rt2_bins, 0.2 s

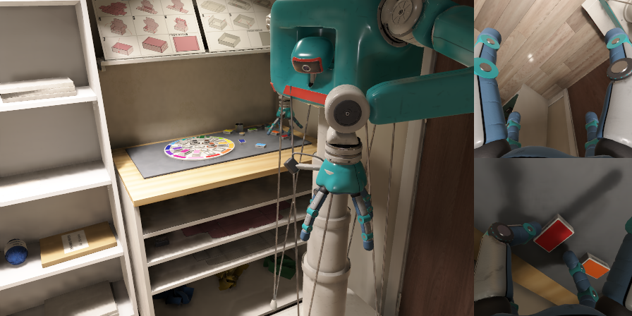R -183 -552 40, -1 0 -100, 4 -100 0, 39, tips 0 -26 123, 96 0 108, 0 26 124, -94 0 110. L 343 424 198, 0 0 -100, 0 -100 0, 126, tips 0 73 123, 73 0 123, 0 -73 123, -73 0 123. Base. Camera 753 869 550, -40 -85 -35, -90 44 -4

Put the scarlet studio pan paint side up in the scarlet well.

0 128 128 122 128 128 130 196 128 130 128 128 128 128 128 126 128 128 128 128 128 128 128 128 128 128 0 128 128 128 128 128 128 128 128 128 128 128 128 128 128 128
